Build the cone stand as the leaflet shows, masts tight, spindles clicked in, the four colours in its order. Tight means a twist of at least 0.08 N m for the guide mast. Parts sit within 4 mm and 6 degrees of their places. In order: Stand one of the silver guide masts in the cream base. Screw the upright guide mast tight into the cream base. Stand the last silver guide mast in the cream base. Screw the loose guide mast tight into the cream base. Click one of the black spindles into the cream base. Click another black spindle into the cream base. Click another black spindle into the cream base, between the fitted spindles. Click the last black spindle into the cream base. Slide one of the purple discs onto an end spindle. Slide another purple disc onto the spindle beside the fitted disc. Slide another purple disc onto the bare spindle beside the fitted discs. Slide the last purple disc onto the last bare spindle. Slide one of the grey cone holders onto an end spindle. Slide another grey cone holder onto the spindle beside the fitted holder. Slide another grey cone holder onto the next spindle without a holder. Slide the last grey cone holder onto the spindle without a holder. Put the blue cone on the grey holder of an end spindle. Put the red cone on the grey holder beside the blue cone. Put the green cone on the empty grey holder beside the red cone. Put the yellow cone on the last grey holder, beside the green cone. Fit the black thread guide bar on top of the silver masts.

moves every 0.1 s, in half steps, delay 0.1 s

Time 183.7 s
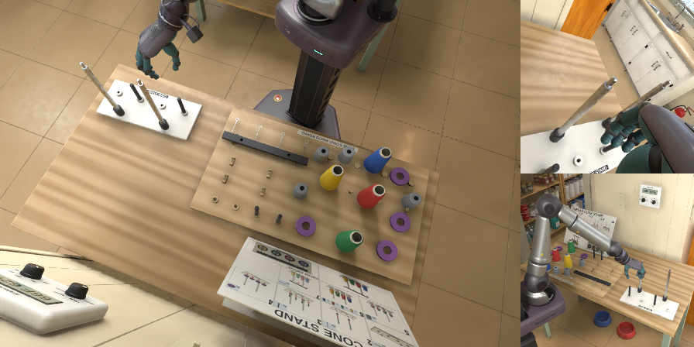C570 R445664385499600500411499455038t515521625i521571625m504576625r487576622l472574609e529553424

R630518433498472499500t500502500i500497500m500495500r500495500l500496500
R623518422498472499500t500500499i500499500m499500500r500496500
R615516411499470502500t501505499i500496500m500500499l500499500
R605516400497470501500t500503500i500499500m500498500
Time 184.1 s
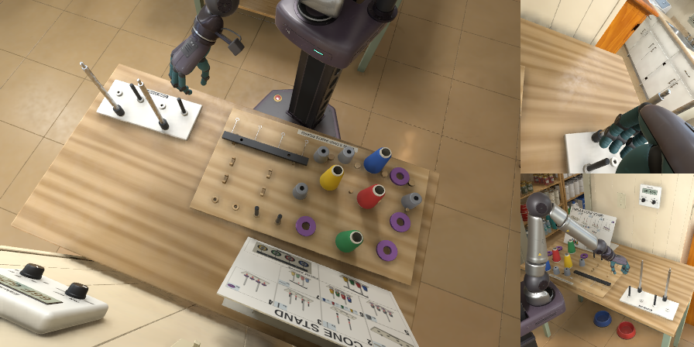C570 R465667373498600499419498441031t515524624i521568625m504571625r487569622l472571609e536551426

R596516390497470501500t500503500i500499500m500498500
R585516382497468501500t500500501i500501500m500498500
R576516377497468501500m500499500
R567516373497468501500t500499500
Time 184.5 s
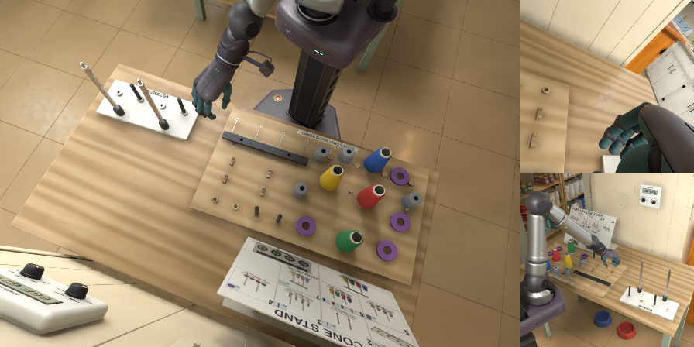C570 R479670355498600497430497428028t515526625i521568625m504568625r487569622l472571609e538553420

R562516370497470501500
R559516366497470501500
R558516365497472501500
R557516367497474501500
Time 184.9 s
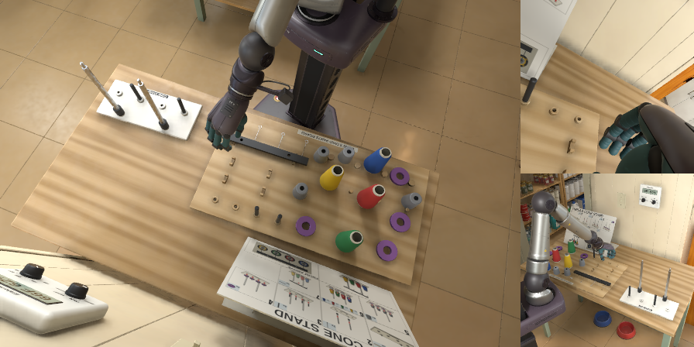C570 R488673333498600497443496418029t515525624i521568625m504568625r487569622l472571609e537557409

R557518367497474501500
R557522367497476501500
R555528371497478501500
R550534384497482501500
